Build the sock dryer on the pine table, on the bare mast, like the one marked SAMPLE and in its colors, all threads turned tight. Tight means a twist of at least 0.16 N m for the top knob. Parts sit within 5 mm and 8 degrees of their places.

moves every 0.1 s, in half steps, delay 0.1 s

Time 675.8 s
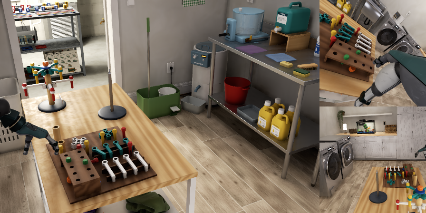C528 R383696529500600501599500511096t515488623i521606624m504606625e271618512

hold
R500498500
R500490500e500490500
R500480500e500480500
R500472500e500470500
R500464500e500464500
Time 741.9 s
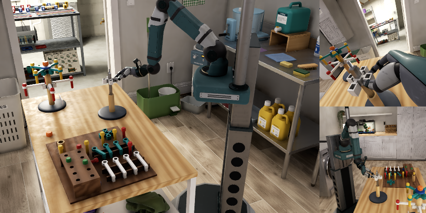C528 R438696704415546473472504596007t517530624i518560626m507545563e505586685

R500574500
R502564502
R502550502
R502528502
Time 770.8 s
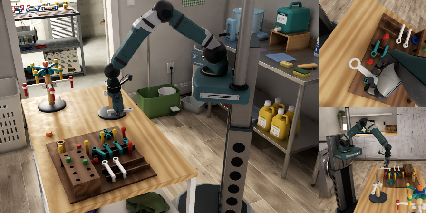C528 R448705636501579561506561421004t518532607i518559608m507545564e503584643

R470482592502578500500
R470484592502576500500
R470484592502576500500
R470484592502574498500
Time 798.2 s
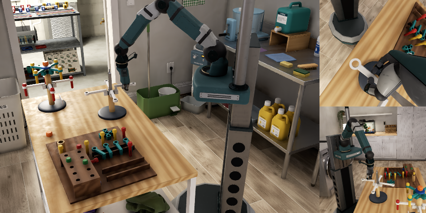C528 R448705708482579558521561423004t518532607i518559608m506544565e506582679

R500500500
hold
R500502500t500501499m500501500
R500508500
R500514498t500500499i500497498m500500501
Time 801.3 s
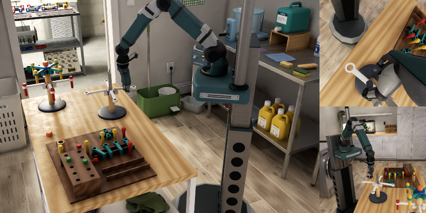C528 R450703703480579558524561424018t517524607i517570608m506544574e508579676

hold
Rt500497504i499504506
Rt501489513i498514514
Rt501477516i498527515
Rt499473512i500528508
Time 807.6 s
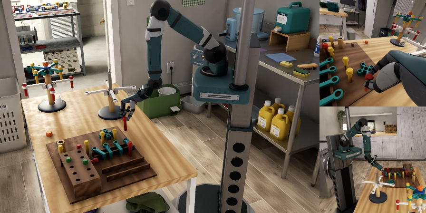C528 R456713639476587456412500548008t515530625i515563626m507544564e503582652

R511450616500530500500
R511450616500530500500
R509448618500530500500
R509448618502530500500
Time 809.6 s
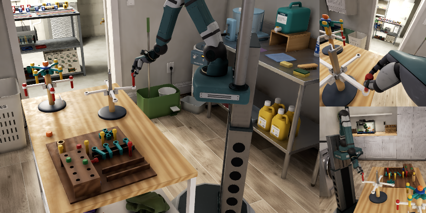C528 R462689712454587479457499590009t515530625i515563626m507545562e530564681

R500548502500500502500
R500556502
R500558502
R500552502500502500500
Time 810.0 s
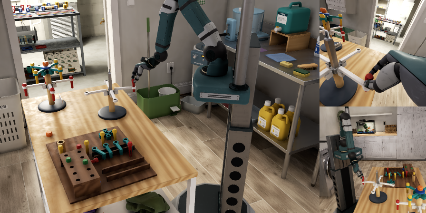C528 R462700712454586480457498590009t515530625i515563626m507545562e521571686

R500532502
R500510502500500500500
hold
hold
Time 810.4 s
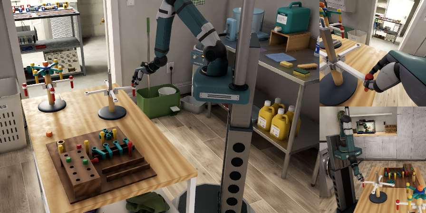C528 R462704712454586480458498591009t515530625i515563626m507545562e518575688

R500500500t500506498i501493498
Rt500502499i500498499
Rt500499500i500501500
Rt500497500i500503500
Rt500495500i500505500
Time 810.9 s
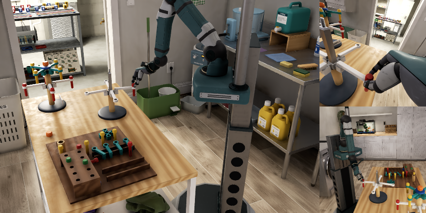C528 R462704712454586480458498591011t515529625i515564626m507545562e518575688

Rt500491500i500510500m500499505
Rt500494500i500507500m500499506
Rt500497500m500500506
Ri500500499m500500506
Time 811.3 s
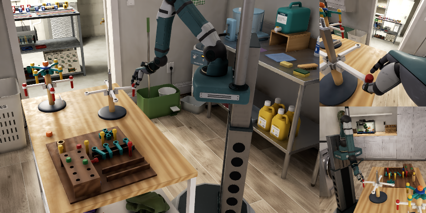C528 R462704712454586480458498591022t515521625i515573626m507544567e518575688

Rm500500505
Rm500499504
Rm500500502
hold
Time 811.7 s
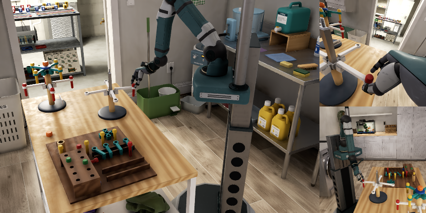C528 R462704712454586480458498591022t515521625i515573625m507544574e518575688

hold
R500474498
R500452488502496498500
R501462447509478492500
R500490403514460490500
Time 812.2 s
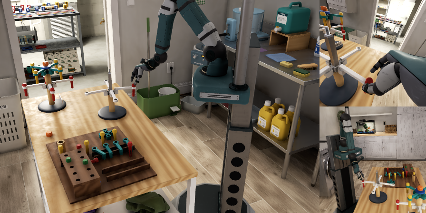C528 R463697708457588479452497588022t515521625i515573625m507544574e523569683

R496510377518450487500
R497516369520446487500
R498518365520442489500
R500518362520442489500
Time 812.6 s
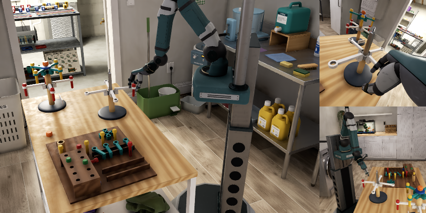C528 R463700683473594479423492563022t515521625i515573625m507544574e519568673

R497518361521440491500
R497518361521438492500
R499518360521438494500
R501520360521438494500
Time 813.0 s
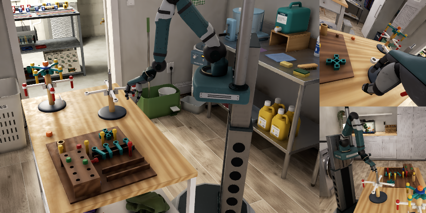C528 R463704656487598487403490522022t515521625i515573625m507544574e516569660

R501520358522436496500
R503520356522436498500
R505518355520438501500
R505520357520440501500
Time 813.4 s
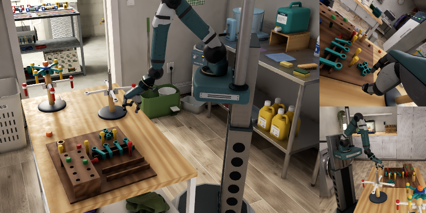C528 R464708629492600499403492476022t515521625i515573625m507544574e514572644

R506520361521440503500
R506522365519442503500
R509524369517446505500
R509526379515452506500
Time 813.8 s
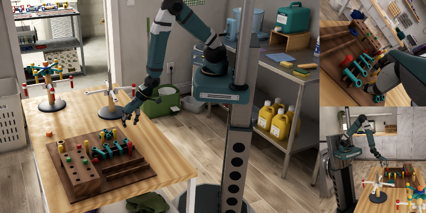C528 R464713603488599510421497439022t515521625i515573625m507544574e514577630

R507528404513462504500
R505528432509474503500
R504518463
R504508485500496500500
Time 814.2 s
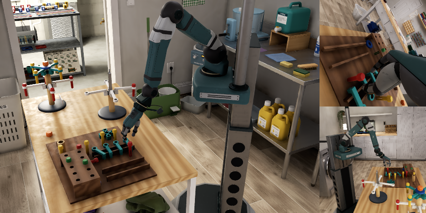C528 R465718588484598514435500424022t515521625i515573625m507544574e513582621

hold
hold
hold
hold
R502514502
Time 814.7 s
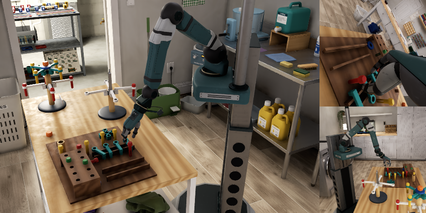C528 R465718588484598514435500424022t515521625i515573625m507544574e513582621

R502528502
R500534500
R498530500
R500516500
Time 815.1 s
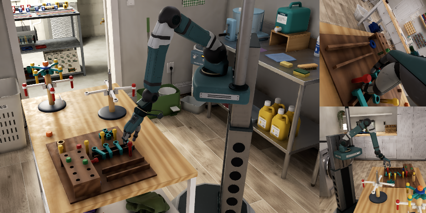C528 R465724588484598514435500424022t515521625i515573625m507544574e510587619

hold
hold
Rt500506500i500496500
hold
Rt500505500i500496500
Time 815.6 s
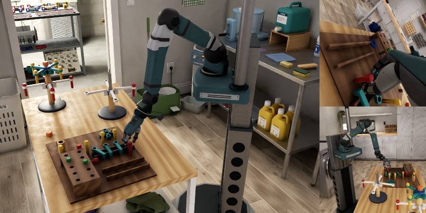C528 R465725588484598514435500424018t515524625i515571625m507544574e510588619

Rt500505500i500496500
Rt500505500i500496500
Rt500505500i500496500
Rt500504500i500496500
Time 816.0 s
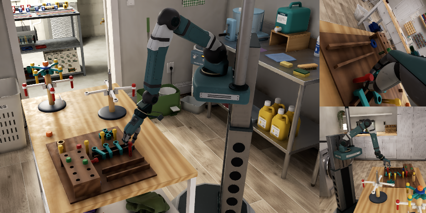C528 R465725588484598514435500424010t515530625i515566625m507544574e510588619

Rt500501499i500499500
Rt501505498i501496499m500500499
Rt501508498i501493498m500500497
hold
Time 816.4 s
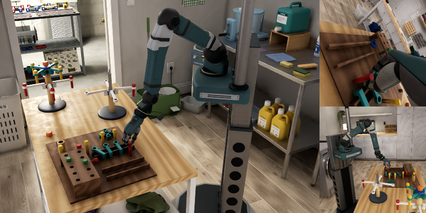C528 R465725588484598514435500424008t515531624i516565625m507544573e510588619

Rm500500497
Ri501493498m500500497
Rm500500497
Rm500500497
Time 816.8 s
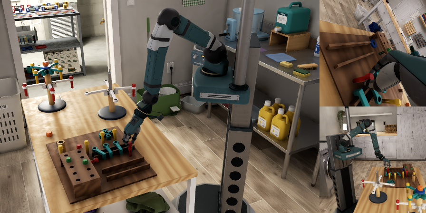C528 R465725588484598514435500424008t515532624i516565625m507544569e510588619

R500496500
R500474500m500500497
R500444502
R499408504m500500497
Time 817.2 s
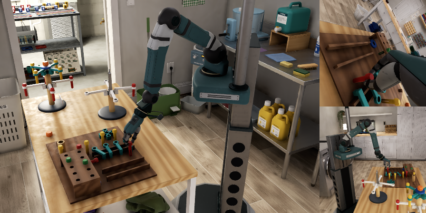C528 R465721588484598514435500424008t515532624i516565625m507544566e513583620

R496386513500502500500
R485390545500510500500
R475410581500520500500m500501499
R465434607500526500500
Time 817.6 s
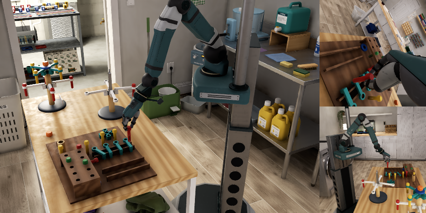C528 R464700594484598514432500427008t515532624i516565625m507544563e524568633

R459452620500530500500
R458466626502532498500
R456474629502532498500
R455476631502532500500
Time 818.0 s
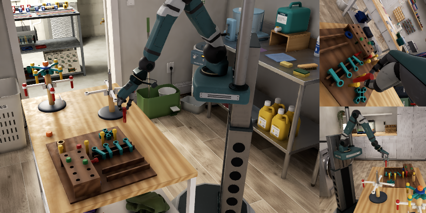C528 R456690618488598517418500443008t515532624i516565625m507545563e528562645

R455478633500532500500
R459478632500532500500
R459480630502530500500
R460484626502528502500
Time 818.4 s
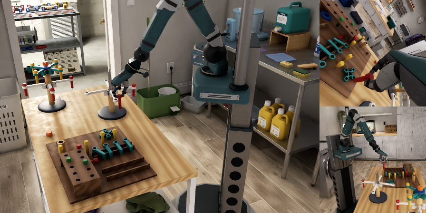C528 R448685643493598519407500464008t515532624i516565625m507545563e528561654

R463490620500526502500
R469500598500522500500
R477508573502516500500
R489508542
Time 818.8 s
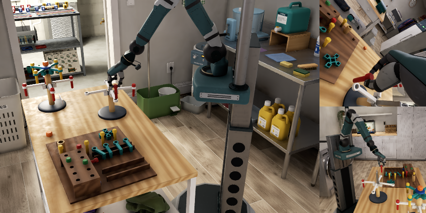C528 R441684664496598520402500480008t515532624i516565625m507545563e525563661

R497504519
hold
hold
R498512502
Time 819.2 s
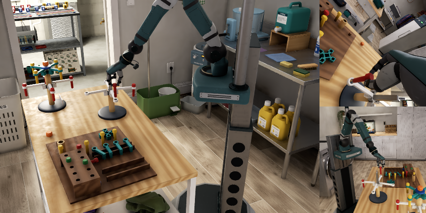C528 R440684668496598521402500482008t515532624i516565625m507545563e525563661

R501524504500500502500
R500534502
R500538502
R500548500
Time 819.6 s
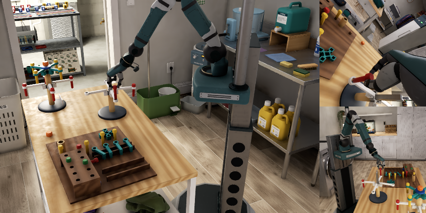C528 R440690668496598521402500482008t515532624i516565625m507545563e520566662

R500556500
R500558500
R500552500
R502532500
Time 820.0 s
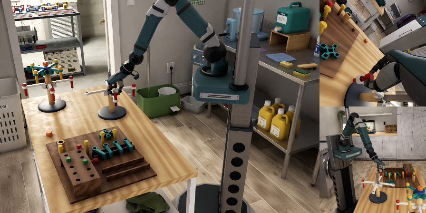C528 R440701668496598521402500482008t515532624i516565625m507545563e512573663

hold
R500500500
hold
Rt501506498i501495499
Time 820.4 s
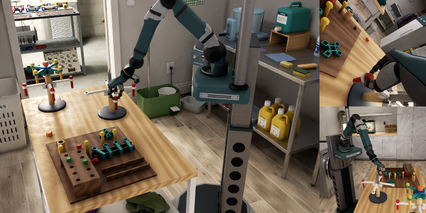C528 R440704668495598521402499482008t515532624i516565625m507545563e511574663

Rt500502500i500498500
Rt500499500i500501500
Rt500497500i500503500
Rt500495500i500505500
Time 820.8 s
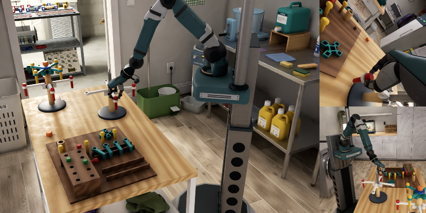C528 R440704668495598521402499482010t515530625i516566625m507545563e511574663

Rt500490500i500508500m500499505
Rt500493500i500504500m500499506
Rm500500506
Rm499500506
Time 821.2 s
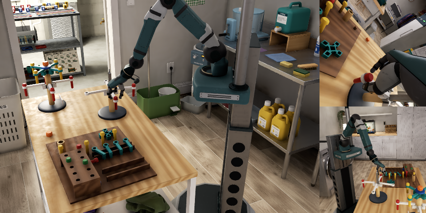C528 R440704668496598521402499482021t515522625i516573625m507544568e511574663

Rm499500505
hold
Rm500500502
hold
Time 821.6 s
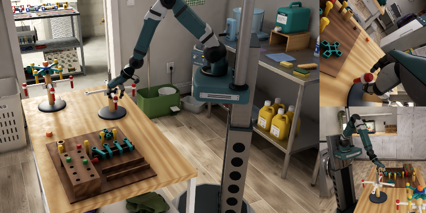C528 R440704668496598521402499482021t515522624i516573625m506544574e511574663

R500496500
R500474500
R496456490
R482468454494496501500
R466494416492494499500
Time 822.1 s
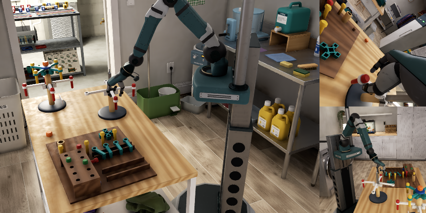C528 R440698667495598520402499481021t515522624i516573625m506544574e514570661

R456516392489492498500
R455522384488492498500
R455524384488492498500
R455524384488494498500
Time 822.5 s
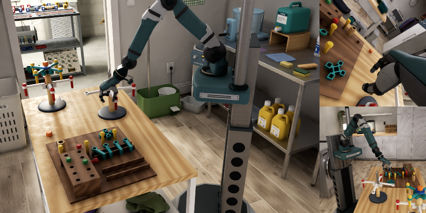C528 R431701645496599512403499476021t515522624i516573625m506544574e508576652

R454526380488494498500
R454524380488494498500
R454524382488496498500
R457524383488498498500
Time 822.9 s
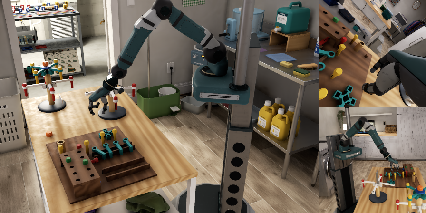C528 R421706621498600504404499472021t515522624i516573625m506544574e501586641

R457526385489498496500
R458526389489498496500
R459528395489500498500
R462528403489500498500
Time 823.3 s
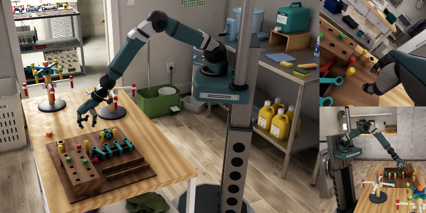C528 R412712597501600497404500471021t515522624i516573625m506544574e496599631

R471530424
R481530448496500499500
R490518475
R498506490
